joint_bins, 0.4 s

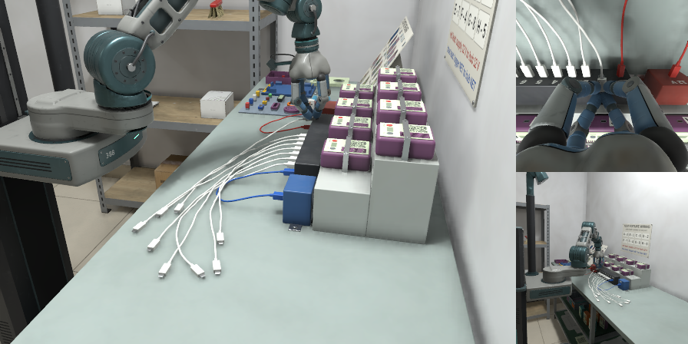R joints 3 -54 40 79 11 55 -5, 560 347 899, 14 1 -99, 67 74 10, 5, tips 0 -16 158, 16 0 158, 0 9 157, -11 0 157. Torso joints 576. Base. Camera 743 -795 1276, -26 86 -44, 96 28 -1

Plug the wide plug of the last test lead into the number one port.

128 128 128 128 128 128 128 0 128 118 130 140 128 134 128 128 128 128 128 128 128 128 128 128
